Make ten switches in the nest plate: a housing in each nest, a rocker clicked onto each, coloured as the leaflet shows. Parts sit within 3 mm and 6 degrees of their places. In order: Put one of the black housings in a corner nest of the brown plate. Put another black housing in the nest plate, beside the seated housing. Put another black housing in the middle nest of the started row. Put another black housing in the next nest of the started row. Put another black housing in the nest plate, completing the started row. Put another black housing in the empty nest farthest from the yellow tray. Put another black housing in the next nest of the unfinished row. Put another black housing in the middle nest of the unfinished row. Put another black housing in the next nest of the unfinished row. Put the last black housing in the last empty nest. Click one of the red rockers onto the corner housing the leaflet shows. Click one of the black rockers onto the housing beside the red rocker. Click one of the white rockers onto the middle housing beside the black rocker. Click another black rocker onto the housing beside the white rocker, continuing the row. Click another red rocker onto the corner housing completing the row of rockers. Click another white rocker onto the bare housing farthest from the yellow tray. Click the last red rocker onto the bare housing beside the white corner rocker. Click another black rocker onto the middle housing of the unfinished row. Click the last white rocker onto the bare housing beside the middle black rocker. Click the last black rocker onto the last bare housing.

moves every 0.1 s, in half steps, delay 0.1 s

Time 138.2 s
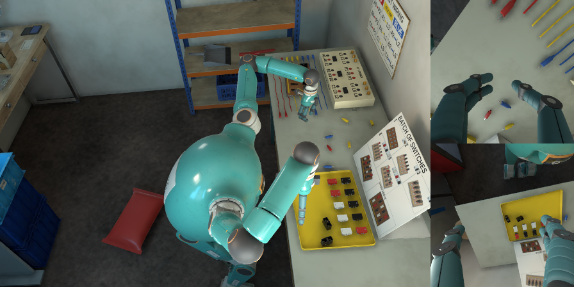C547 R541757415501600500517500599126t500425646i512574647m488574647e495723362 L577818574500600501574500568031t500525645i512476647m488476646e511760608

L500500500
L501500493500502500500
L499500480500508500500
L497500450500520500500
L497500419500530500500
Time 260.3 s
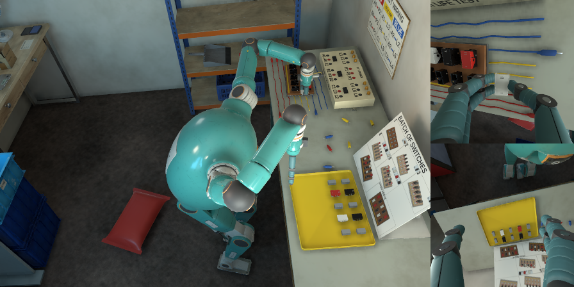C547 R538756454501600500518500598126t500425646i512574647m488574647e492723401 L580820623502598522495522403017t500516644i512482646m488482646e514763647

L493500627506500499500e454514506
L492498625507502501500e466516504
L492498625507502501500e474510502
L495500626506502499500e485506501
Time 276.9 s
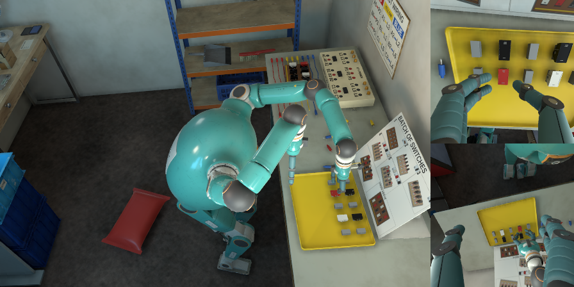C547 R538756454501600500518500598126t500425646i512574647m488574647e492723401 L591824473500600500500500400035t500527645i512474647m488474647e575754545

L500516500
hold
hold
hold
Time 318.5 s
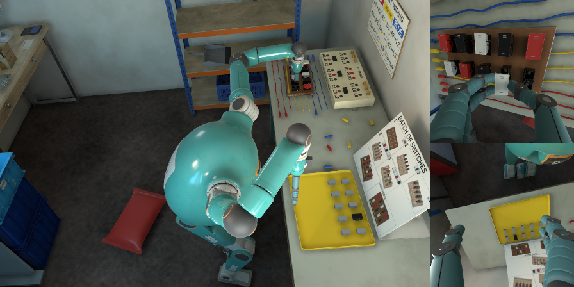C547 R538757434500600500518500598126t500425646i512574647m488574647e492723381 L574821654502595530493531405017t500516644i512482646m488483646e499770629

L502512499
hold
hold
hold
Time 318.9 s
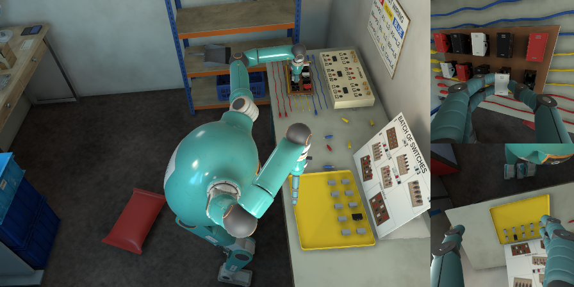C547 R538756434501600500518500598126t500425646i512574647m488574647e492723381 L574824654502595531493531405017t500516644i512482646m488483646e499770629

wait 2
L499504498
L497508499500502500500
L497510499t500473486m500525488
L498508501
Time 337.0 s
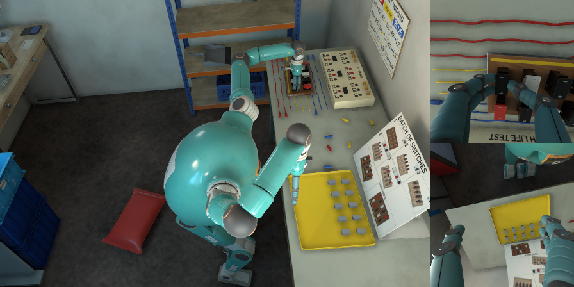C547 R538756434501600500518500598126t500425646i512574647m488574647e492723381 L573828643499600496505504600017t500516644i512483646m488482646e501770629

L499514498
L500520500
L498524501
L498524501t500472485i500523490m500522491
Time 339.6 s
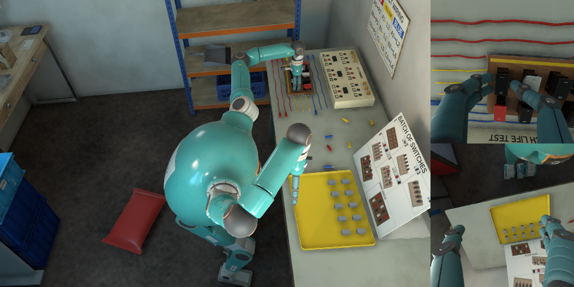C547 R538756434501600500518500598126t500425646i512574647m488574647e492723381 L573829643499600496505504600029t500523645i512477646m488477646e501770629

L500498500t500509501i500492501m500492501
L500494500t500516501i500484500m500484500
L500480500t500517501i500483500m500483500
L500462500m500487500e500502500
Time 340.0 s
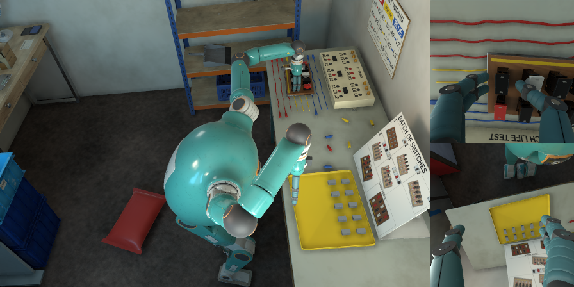C547 R538756434501600500518500598126t500425646i512574647m488574647e492723381 L573828643499600496505504600051t500535646i512467647m488467647e501770629

L501440497t500508500e504500500
L500422496e511484499
L501416479t500502500e507466496
L501422454e504464495
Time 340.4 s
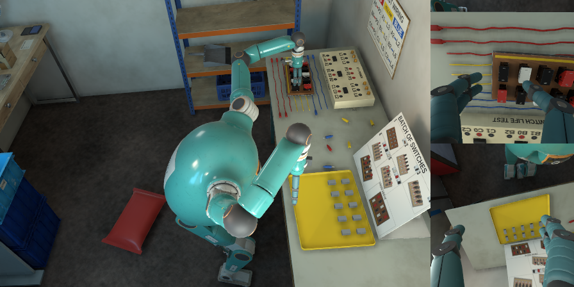C547 R538757434500600500518500598126t500425646i512574647m488574647e492723381 L573814643499600496505504600070t500544646i512458646m488457647e502769628

L504436424503500501500e500468496
L505458396504500500500
L503478388t500499500
L503492397502500499500
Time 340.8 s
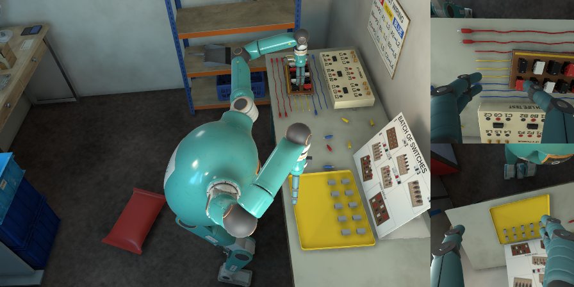C547 R538756434501600500518500598126t500425646i512574647m488574647e492723381 L574802625500600499505501600070t500545646i512458646m488457647e502762628

L502498425
L501502454500500500500
L501502479
hold
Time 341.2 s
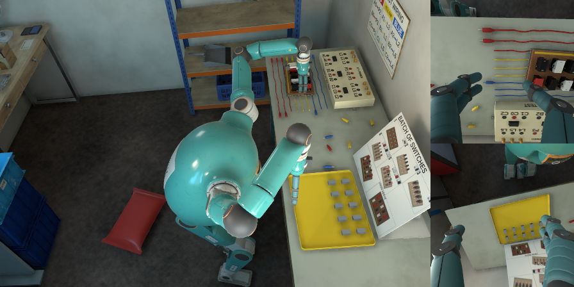C547 R538756434501600500518500598126t500425646i512574647m488574647e492723381 L574801611500600501505499600070t500544646i512458646m488457647e503761627

hold
hold
hold
hold
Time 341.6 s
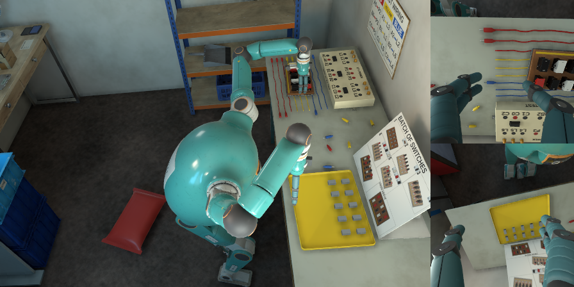C547 R538756434501600500518500598126t500425646i512574647m488574647e492723381 L574801611500600500505500600070t500544646i512458646m488457647e504761627

hold
hold
hold
hold
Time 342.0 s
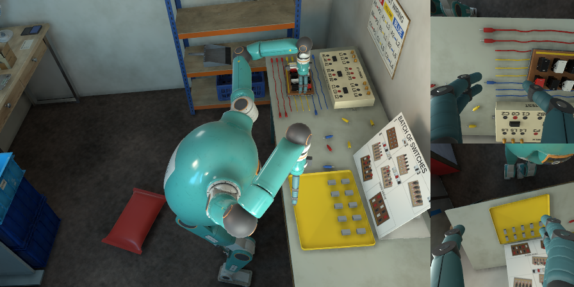C547 R538756434501600500518500598126t500425646i512574647m488574647e492723381 L574801611500600500505500600070t500544646i512458646m488457647e504761627

hold
hold
hold
hold
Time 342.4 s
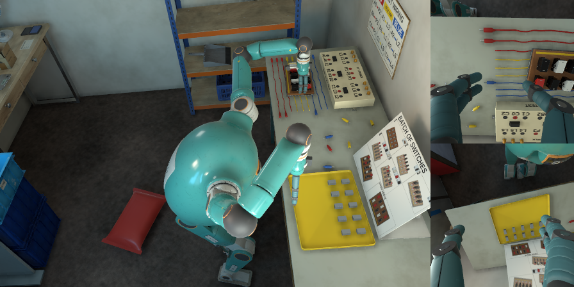C547 R538756434501600500518500598126t500425646i512574647m488574647e492723381 L574801611500600500505500600070t500544646i512458646m488457647e504761627

done
